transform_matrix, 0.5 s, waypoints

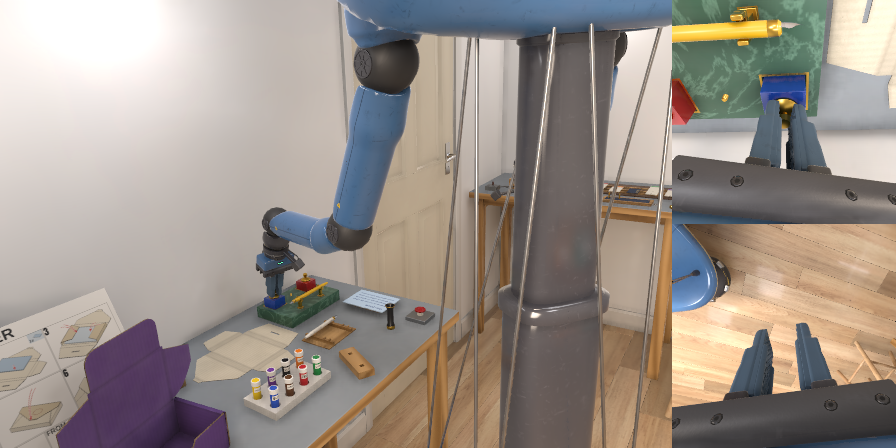R 488 -372 137, 0 0 -100, 90 -43 0, 26. L 558 390 79, 24 9 -97, -36 93 0, 12. Base. Camera -845 575 697, 92 -25 -30, -28 -96 -7
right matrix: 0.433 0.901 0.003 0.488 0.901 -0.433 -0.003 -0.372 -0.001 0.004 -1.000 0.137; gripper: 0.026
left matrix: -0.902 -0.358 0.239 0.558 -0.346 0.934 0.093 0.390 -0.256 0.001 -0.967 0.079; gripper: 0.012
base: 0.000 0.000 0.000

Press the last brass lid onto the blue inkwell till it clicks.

right matrix: 0.433 0.901 0.001 0.489 0.901 -0.433 -0.004 -0.371 -0.003 0.002 -1.000 0.136
left matrix: -0.905 -0.359 0.230 0.557 -0.348 0.933 0.089 0.391 -0.247 0.001 -0.969 0.063; gripper: 0.000
